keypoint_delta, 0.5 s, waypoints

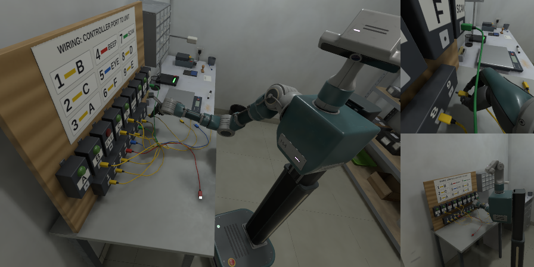R -187 698 935, -56 82 7, 12 0 99, 3, tips 16 33 124, 16 57 125, 7 45 63, -10 43 56, -22 41 51. Base. Camera 1562, 10 65 76, 99 -15 0

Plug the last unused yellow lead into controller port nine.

R498502500500499505499499496t501514495i502488496m500500501r500499500l500500501 B500500500
